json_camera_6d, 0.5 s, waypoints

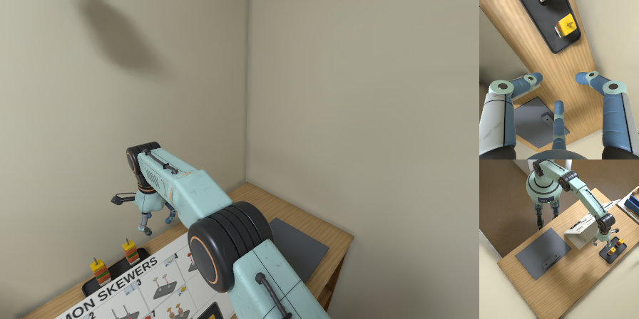R -270 200 706, -12 81 57, 20 -54 82, 59, tips 0 -38 147, 33 19 146, -33 19 147. Base. Camera 738, 0 -88 -47
{"arm": {"position": [-0.270, 0.200, 0.706], "rotation": [-0.971, -0.216, 0.098, 0.203, -0.541, 0.817], "gripper": 0.059, "thumb": [0.000, -0.038, 0.147], "index": [0.033, 0.019, 0.146], "middle": [-0.033, 0.019, 0.147]}, "base": [0.000, 0.000, 0.000]}

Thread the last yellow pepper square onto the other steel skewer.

{"arm": {"position": [-0.251, 0.197, 0.703], "rotation": [-0.977, -0.166, 0.130, 0.198, -0.514, 0.835], "gripper": 0.059, "thumb": [0.000, -0.038, 0.146], "index": [0.033, 0.019, 0.146], "middle": [-0.033, 0.019, 0.147]}, "base": [0.000, 0.000, 0.000]}
